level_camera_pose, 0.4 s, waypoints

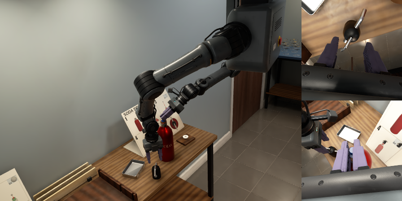R -6 708 1257, -79 57 -22, -27 0 96, 11. L -72 865 1099, 0 100 0, 96 0 26, 52. Base. Camera 1768, -5 43 90, 99 11 0
R498677564421557478473500596011 L482716525500600500596500526052 B500500500

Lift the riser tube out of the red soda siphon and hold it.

R498677564421557478473500596000 L482716525500600499596500527052
